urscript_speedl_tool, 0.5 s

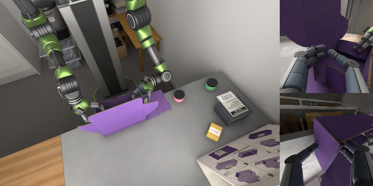R -277 707 336, 63 76 -14, 70 -48 53, 45, tips 0 -30 145, 12 32 146, -12 32 146. L -68 663 386, -41 -4 -91, -91 5 41, 6, tips 0 13 145, 12 -12 146, -12 -10 146. Base. Camera 753, -7 83 56, 100 8 0

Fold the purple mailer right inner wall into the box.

speedl(in_tool([0.000, 0.000, 0.000, -0.01, -0.01, -0.01]), a=5) # right
rq_move(212) # right
set_thumb([0.000, 0.017, -0.004]) # right
set_index([0.000, -0.011, -0.003]) # right
set_middle([0.000, -0.017, -0.003]) # right
speedl(in_tool([0.000, 0.000, 0.000, 0.00, 0.00, 0.00]), a=5) # left
rq_move(240) # left
set_thumb([0.000, 0.000, 0.000]) # left
set_index([0.000, 0.000, 0.000]) # left
set_middle([0.000, 0.000, 0.000]) # left
set_base([0.000, 0.000, 0.000])
